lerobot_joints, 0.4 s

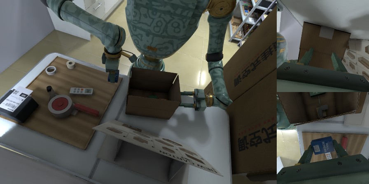R joints 94 36 -96 115 -129 100 -55, 429 -126 195, 1 0 -100, 97 24 0, 63. L joints 0 23 12 91 137 -109 -58, 373 229 92, 17 -96 -21, 99 17 -1, 60. Torso joints 289. Base. Camera 846 52 723, -57 -6 -82, -28 95 12
{"right_j1.pos": 94.3, "right_j2.pos": 35.8, "right_j3.pos": -96.5, "right_j4.pos": 114.5, "right_j5.pos": -128.9, "right_j6.pos": 100.2, "right_j7.pos": -55.1, "right_grip.pos": 58, "left_j1.pos": -0.1, "left_j2.pos": 22.5, "left_j3.pos": 11.5, "left_j4.pos": 91.0, "left_j5.pos": 137.0, "left_j6.pos": -109.0, "left_j7.pos": -58.5, "left_grip.pos": 54, "t1.pos": 289.5, "forward.pos": 0.0, "left.pos": 0.0, "turn_left.pos": 0.0}

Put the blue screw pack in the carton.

{"right_j1.pos": 97.7, "right_j2.pos": 16.2, "right_j3.pos": -92.9, "right_j4.pos": 105.3, "right_j5.pos": -126.1, "right_j6.pos": 105.8, "right_j7.pos": -46.6, "right_grip.pos": 57, "left_j1.pos": -0.2, "left_j2.pos": 22.5, "left_j3.pos": 11.6, "left_j4.pos": 91.0, "left_j5.pos": 137.0, "left_j6.pos": -109.0, "left_j7.pos": -58.5, "left_grip.pos": 54, "t1.pos": 289.4, "forward.pos": 0.0, "left.pos": 0.0, "turn_left.pos": 0.0}
